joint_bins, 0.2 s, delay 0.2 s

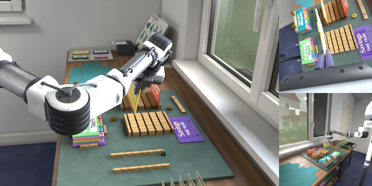R joints 47 75 -79 99 104 -86 -35, 726 124 197, -16 50 -85, 98 -1 -20, 4. Torso joints 671. Base. Camera 540 -859 627, 17 90 -40, 98 -18 2

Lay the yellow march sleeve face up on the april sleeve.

130 124 127 127 147 113 141 1 128 128 128 128
